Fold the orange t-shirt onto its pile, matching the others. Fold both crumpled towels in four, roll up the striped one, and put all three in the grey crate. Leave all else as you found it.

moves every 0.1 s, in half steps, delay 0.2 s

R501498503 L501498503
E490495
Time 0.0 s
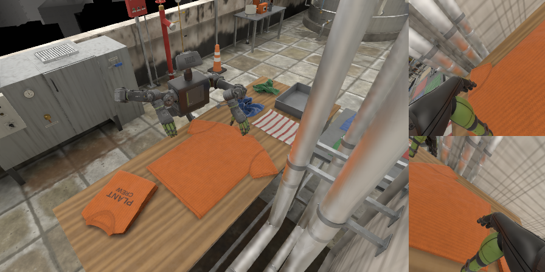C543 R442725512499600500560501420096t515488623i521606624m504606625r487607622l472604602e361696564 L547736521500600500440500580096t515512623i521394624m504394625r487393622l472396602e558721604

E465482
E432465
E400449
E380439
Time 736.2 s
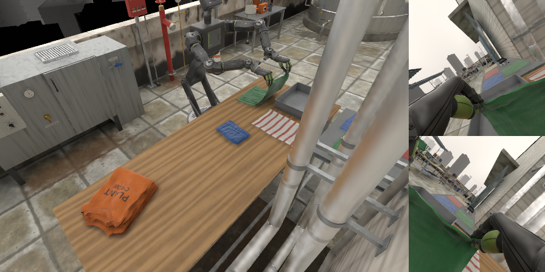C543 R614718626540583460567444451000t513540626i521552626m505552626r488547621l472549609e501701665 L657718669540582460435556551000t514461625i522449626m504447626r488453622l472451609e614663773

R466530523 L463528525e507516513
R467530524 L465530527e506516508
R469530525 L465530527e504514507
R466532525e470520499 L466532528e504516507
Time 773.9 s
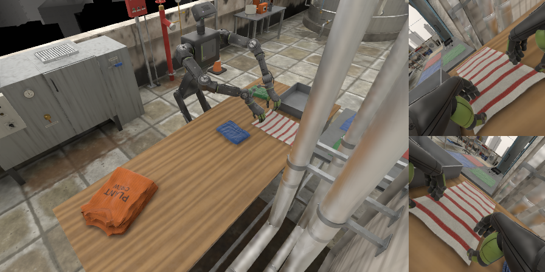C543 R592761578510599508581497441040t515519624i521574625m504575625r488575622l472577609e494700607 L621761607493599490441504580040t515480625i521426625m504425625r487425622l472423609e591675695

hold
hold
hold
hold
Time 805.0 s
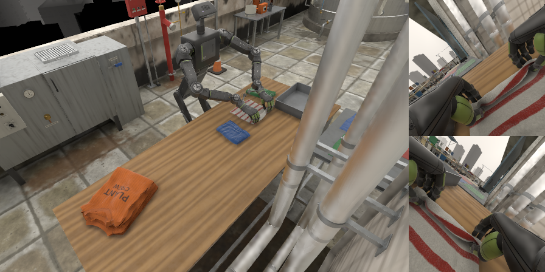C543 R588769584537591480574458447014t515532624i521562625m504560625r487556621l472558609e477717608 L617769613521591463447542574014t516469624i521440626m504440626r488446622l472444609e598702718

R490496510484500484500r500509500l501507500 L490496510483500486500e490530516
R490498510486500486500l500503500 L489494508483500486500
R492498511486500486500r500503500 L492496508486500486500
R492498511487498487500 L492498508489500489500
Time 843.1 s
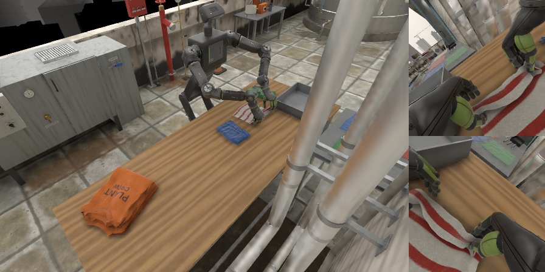C543 R589768583487595529578527444004t516534626i525553626m503554627r487549623l472550609e500711597 L617765613494599489441506580044t515483625i521423625m504423625r487423622l473421609e617691708

L501506496524500524500t500501500
L500506497523500523500
L500508497523500523500
L501510499523500523500
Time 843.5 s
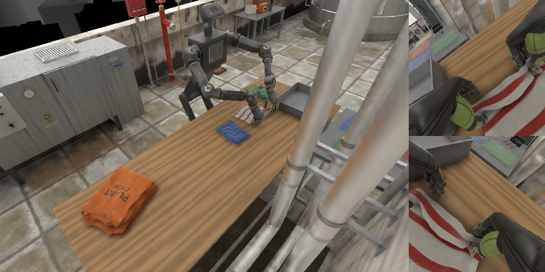C543 R589768583487595529578527444004t516534626i525553626m503554627r487549623l472550609e500711597 L618766612477597507442481579048t515485625i521422625m504422625r487421622l473419609e613689700

L499510499521500521500
L496506501513500513500
hold
hold
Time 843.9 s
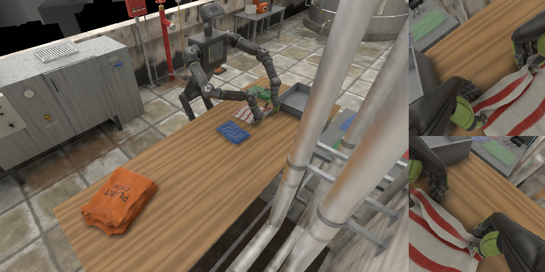C543 R589768583487595529578527444004t516534626i525553626m503554627r487549623l472550609e500711597 L618768611463591520446461575048t515485625i521422625m504422625r487421622l473419609e608692692

hold
hold
L499496501t500501500i500499500m500499500r500499500l500499500
L496496501494502497500e504496501
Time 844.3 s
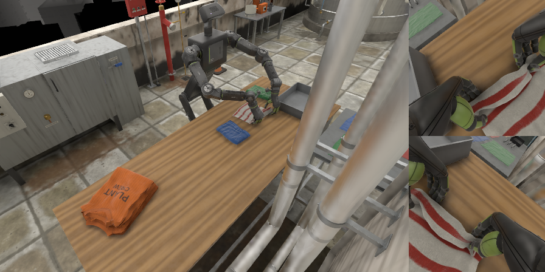C543 R589768583487595529578527444004t516534626i525553626m503554627r487549623l472550609e500711596 L618769612461590522447459574048t515485625i521422625m504422625r487421622l473419609e607692691

L492494500492502494500t500504500i500496500m500496500r500496500l500497500e510490510
L487492499487504490500l500497500
L482492496482506487500t500505500i500495500m500495500r500495500l500495500
L482492493479506487500t500504500i500496500m500496500l500498501
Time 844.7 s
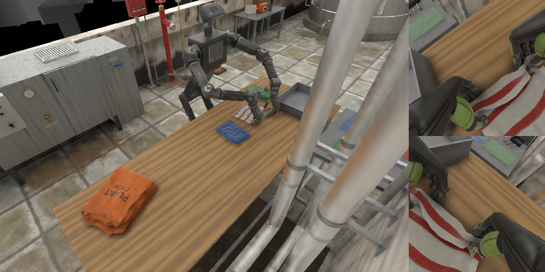C543 R589768583487595529578527444004t516534626i525553626m503554627r487549623l472550609e500711597 L617768611466592517447466577054t515488625i521419625m504419625r487418622l473416609e610690694

L479496493480504489500t500504500i500496500m500496500r500496500l500496500
L477496489484504493500
L476498487492506497500t500503500i500497500m500497500r500497500l500497499
L475500483494506500500l500499500
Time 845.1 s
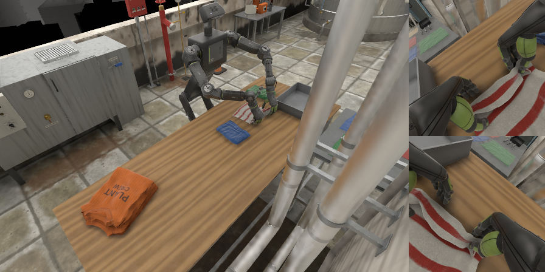C543 R589768583487595529578527444004t516534626i525553626m503554627r487549623l472550609e500711596 L614768609473596506447480583063t515492625i521414625m504414625r487414622l472412609e612690698

L473500482496506501500t500503500i500498500m500498500r500498500
L475502483497506500500l500499500
L475502483496506499500t500500499
L473504484494504500500t500499500
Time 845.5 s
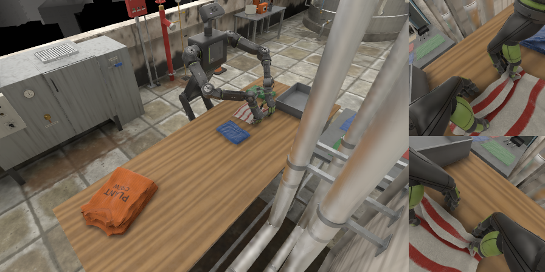C543 R589768583487595529578527444004t516534626i525553626m503554627r487549623l472550609e500711596 L608768604474596503451484586068t515495625i521412625m504412625r487411622l472410609e611691696

L476504487494502497500t500497500i500503500m500503500r500503500l500502500
L480504492494502497500t500494500i500504500m500502500
L484504496496502496500t500496500i500505500m500504500r500504500l500504500
L493504499497500497500t500494500r500503500e494500492
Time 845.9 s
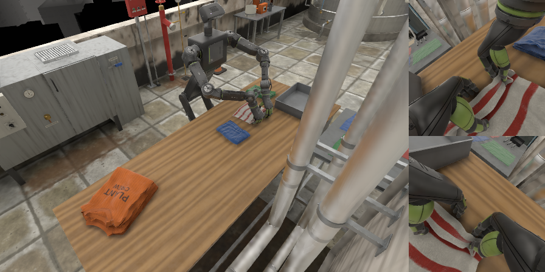C543 R589768583487595529578527444004t516534626i525553626m503554627r487549623l472550609e500711597 L603769600475597500454488588063t515492624i521414625m504413625r487413622l472411609e609693694

L499500499t501485499i499508500m500505499r500507500l500506500
L504498499499500499500t500498500i500502500m500501500l500506500
L504500499t501489498i500508499m500505499r500507500l500507500
L501498499499500499500t501479495i500514498m500509499r500506500l500506500
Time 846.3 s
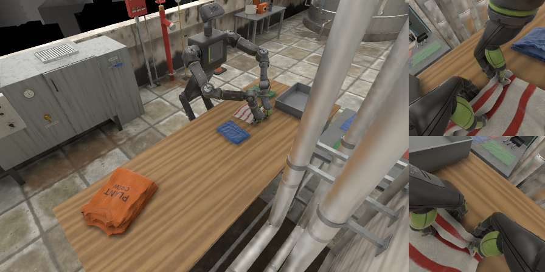C543 R589768583488595529578527444004t516534626i525553626m503554627r487549623l472550609e500711597 L603770599477597499454490588047t515481624i521421625m504417625r487420622l473418609e609693693

L501498499t502473493i499516497m500511498
L501498499t502479494i499513498m500510499r500506500l500505500
L501498499t500492498i500508499m500508499r500508500l500507500
L501498499499500499500t499502502i500503500m500505500r500508500l500508500
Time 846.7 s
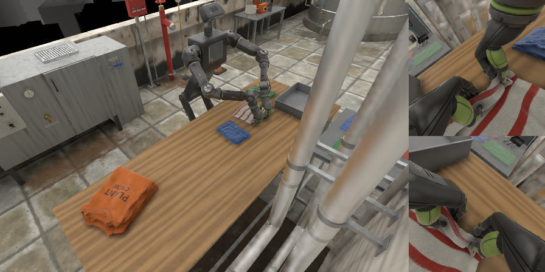C543 R589768583487595529578527444004t516534626i525553626m503554627r487549623l472550609e500711597 L604771599477597498454491588010t517458618i520436623m504429623r487427622l473425609e608693692

Lt499504503i500502501m500503501r500507500l500507500
L500498500499500499500t499506503i500501501r500505500l500505500
L501500499t499503502m500502501r500504500l500504500
L501500499499500499500i500502500m500502500r500503500l500504500
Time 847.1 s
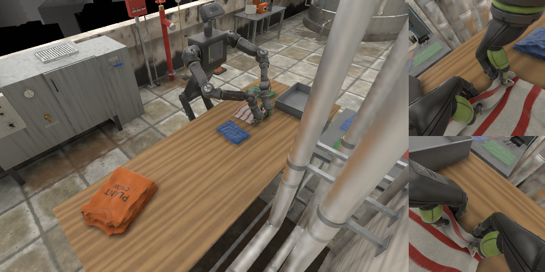C543 R589768583487595529578527444004t516534626i525553626m503554627r487549623l472550609e500711597 L604771598478598498453491588010t516461621i520438624m504434624r487435622l472433609e608693692

L503498500t500502501i500501500r500503500
L501498501499500499500t500503501m500501500l500502500
Lt499503501r500502500
Lt499503501i500499501l500501500
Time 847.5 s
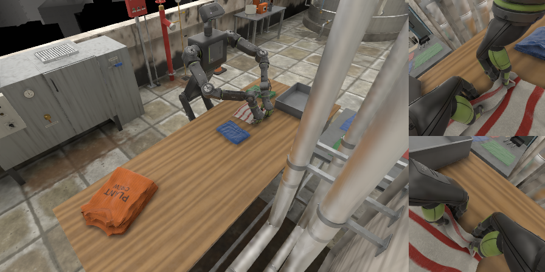C543 R589768583488595529578527444004t516534626i525553626m503554627r487549623l472550609e500711597 L605771597479598497453493588012t516464623i520439624m504436624r487440622l472438609e608693692

Lt499503501
Lr500501500l500501500
Ll500501500
Lr500501500l500501500
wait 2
L499498504
Lt500502501
hold
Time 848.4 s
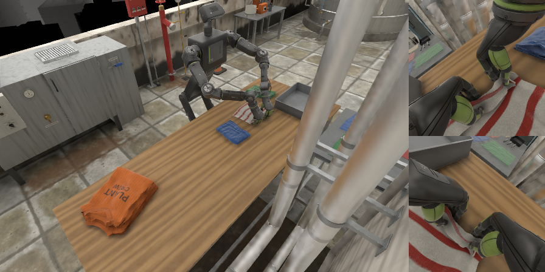C543 R589768583487595529578527444004t516534626i525553626m503554627r487549623l472550609e500711597 L605771597479598497453493588015t515467624i520437625m504436625r487442622l472440609e608694692

Lm500501501
Lr500501500l500501500
Lt499500500i501501500
L500496503501500501500t499501500r501500500l500500501
L501490501504500504500t499504500i500497500m500497500r500495500l500495501
L504484501506498506500t499510500i500491500m500492500r500489500l500488500
L507482501510498507500t500511500i500490500m500491500r500491499
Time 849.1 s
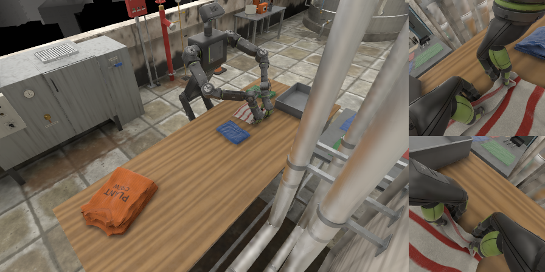C543 R589768583488595529578527444004t516534626i525553626m503554627r487549623l472550609e500711597 L605771598478598498453492588016t516468624i521438626m504437626r488442622l472440610e608693692

L511482506510498507500t500509500i500492500m500493500r500491500l501491500
L514482508508496506500r500492500l500493500
L520486514508496503500t500503500i500497500m500497500r500493500l500494500
L520490517508496503500
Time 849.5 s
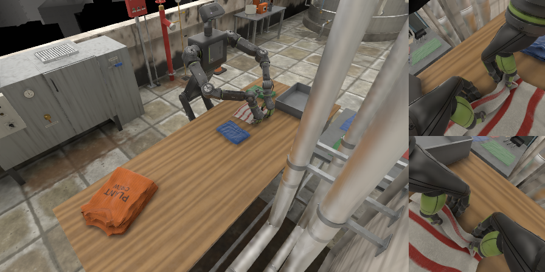C543 R589768583487595529578527444004t516534626i525553626m503554627r487549623l472550609e500711597 L607767598473596504452483586037t515479624i521427626m504427626r487430622l473427610e607692690

L521492518510494504500r500498500
L520494517508494503500
L520498517508494503500
L523500520508494503500
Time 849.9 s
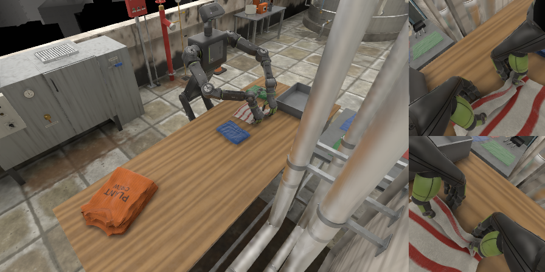C543 R589768583487595529578527444004t516534626i525553626m503554627r487549623l472550609e500711597 L611766601470595509450477583041t515481624i521425626m504425626r487425621l473422610e608691691

L521502521507494501500
L520502520508494500500e497496494
L514504514508496503500t500496500i500502500m500502500r500502500l500502500e491498486
L507506507508496503500t501491499i500505499m500503499
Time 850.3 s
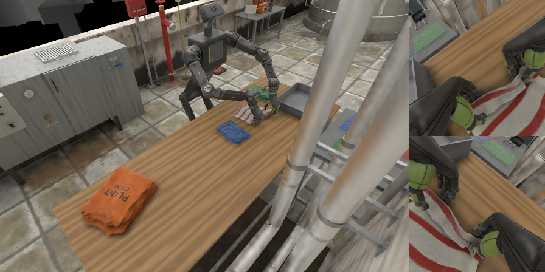C543 R589768583487595529578527444004t516534626i525553626m503554627r487549623l472550609e500711597 L616766605468594513447471580042t515482624i521425626m504425626r487424621l473422610e608691691

L503508506508496503500t500495499i500503499m500502499r500503500l500503500
L499510504506498503500t501488498i500507499m500504499
L496508504503500503500t500499500i500501500m500501500r500506500l500506500
Lt500493499i500504500m500502500
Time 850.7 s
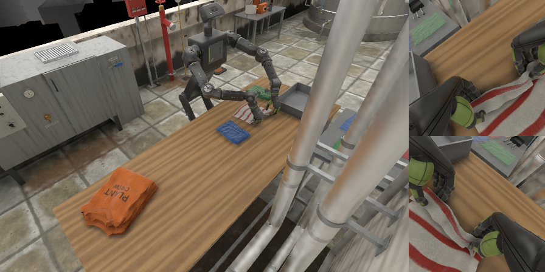C543 R589768583487595529578527444004t516534626i525553626m503554627r487549623l472550609e500711596 L619768607465592518445464575031t516475624i521429625m504427625r487427621l473425610e606691688

Lt499507501i500497501m500500501r500499500l500499500
Lr500497500
hold
hold
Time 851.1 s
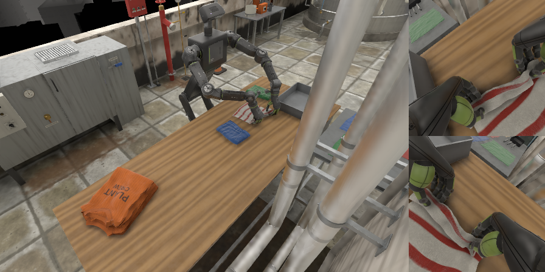C543 R589768583487595529578527444004t516534626i525553626m503554627r487549623l472550609e500711596 L618769607464591519445463575028t515473624i521431625m504429625r487430622l473428610e605692688

L503500503501500501500t500498500i500502500m500501500r500506500l500507500
L507502504t501489498i500506499m500503499
L504502504500500500500t500496500i500505500m500505500r500505500l500504499
L501500504499500499500t500498501i500504500m500505500r500505500l500506499
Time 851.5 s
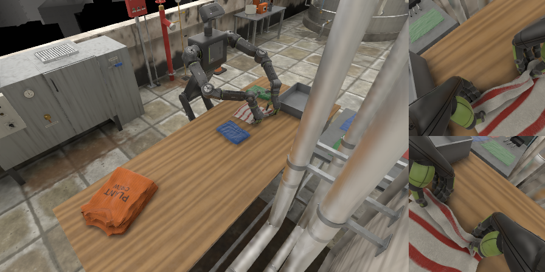C543 R589768583487595529578527444004t516534626i525553626m503554627r487549623l472550609e500711596 L619769607464591519446462575032t515477624i521429625m504429625r487430622l473428610e605692687

L497498506496500496500t500500501i500504500m500504500r500505500l500505500
L496498507494500494500t500497500i500505500m500505500r500505500
L496496507494500494500t500496500i500504500m500504500r500505500l500505500
L494496506496500496500t500496500i500505500m500505500r500505500l500505500
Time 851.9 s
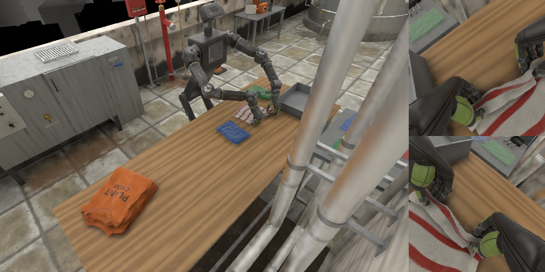C543 R589768583487595529578527444004t516534626i525553626m503554627r487549623l472550609e500711596 L619770608465592518445464576020t515471624i521436625m504436625r487438622l473437609e606692689

L494496506496500496500t500496500i500505500m500505500r500505500l500505500
L496498504494500494500t500495500i500506500m500505500r500505500l500505500
Lt500493500i500507500m500506500r500505500l500505500
Lt499498499i500508499m500507499r500506500l500505500
